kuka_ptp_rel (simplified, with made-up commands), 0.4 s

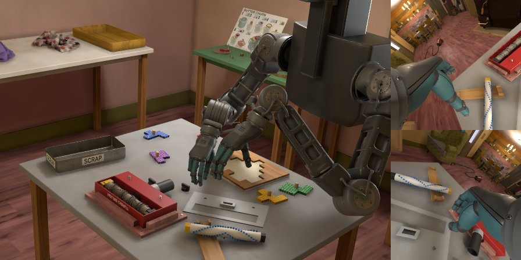R joints 7 32 -33 129 21 -73 18, 426 -95 111, 5 3 -100, 86 50 6, 34, tips 15 22 124, 24 71 126, 6 71 126, -10 41 66. L joints 31 21 -32 128 15 -111 40, 479 119 262, 0 0 -100, -100 0 0, 96, tips 15 12 123, 21 -106 124, 4 -106 125, -13 -107 122. Torso joints 477. Base. Camera 1324 1178 947, -51 -76 -39, -84 54 6

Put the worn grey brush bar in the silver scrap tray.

R: PTP_REL {A1 7.95, A2 -2.97, A3 3.62, A4 -12.39, A5 2.05, A6 2.20, A7 -0.89}
R: GRIP(34.4)
